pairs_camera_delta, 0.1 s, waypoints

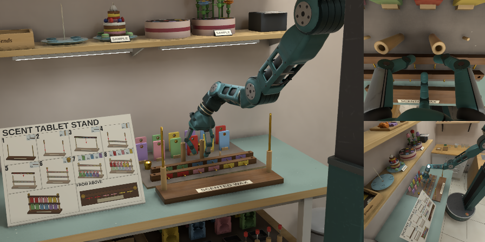R 79 116 1753, 3 96 27, 99 1 -15, 45, tips 0 -31 153, 27 16 152, -27 15 152. Base. Camera 667, -3 -96 -28

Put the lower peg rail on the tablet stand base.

position x=+1 y=+14 z=+6 rotation rx=-0.1 ry=+0.0 rz=+0.2 grip=-1 thumb thumb_x=+0 thumb_y=+1 thumb_z=+0 index index_x=-1 index_y=+0 index_z=+0 middle middle_x=+0 middle_y=+0 middle_z=+0 | base forward=+0 left=+0 turn_left=+0.0
